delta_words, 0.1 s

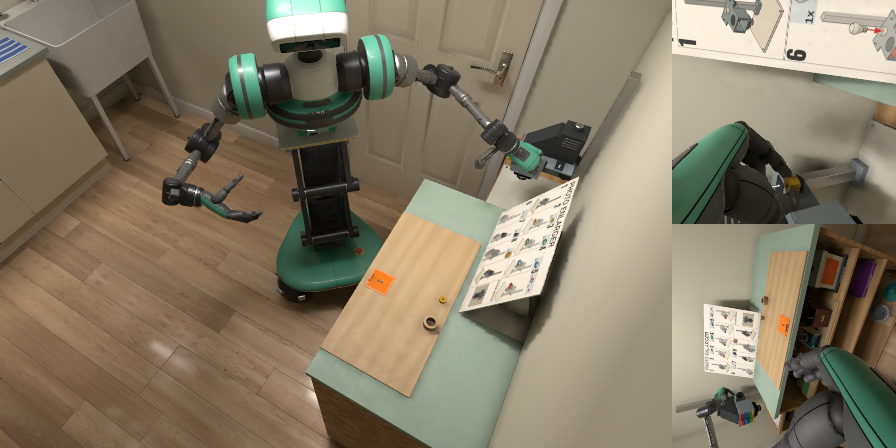R -295 961 812, 91 -16 39, 40 65 -65, 96, tips 15 -12 123, 21 106 124, 4 106 125, -13 107 122, -28 104 102. L 598 1091 1006, 48 77 42, -65 -1 76, 5, tips 15 -33 124, 16 -62 126, 6 -45 64, -10 -43 56, -22 -42 51. Base. Camera 2064, -3 81 59, 100 4 0

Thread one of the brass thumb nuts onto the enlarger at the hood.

R right 0t500500500i500500500 L right 55 up 5 away 11 ccw 5 close 5t501492498i501508498m500501501r500500500l500500500 B500500500
